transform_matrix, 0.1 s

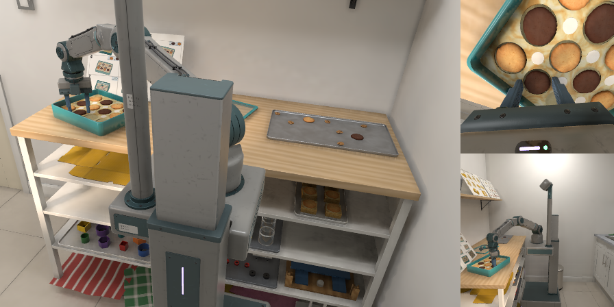R 378 617 45, 0 0 -100, 52 -86 0, 53. Base. Camera -745 -189 630, 85 16 -50, 22 -97 6
matrix: 0.856 0.517 0.002 0.378 0.517 -0.856 0.001 0.617 0.003 0.000 -1.000 0.045; gripper: 0.053
base: 0.000 0.000 0.000

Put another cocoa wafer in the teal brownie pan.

matrix: 0.856 0.517 0.002 0.378 0.517 -0.856 0.002 0.617 0.003 -0.001 -1.000 0.056; gripper: 0.062
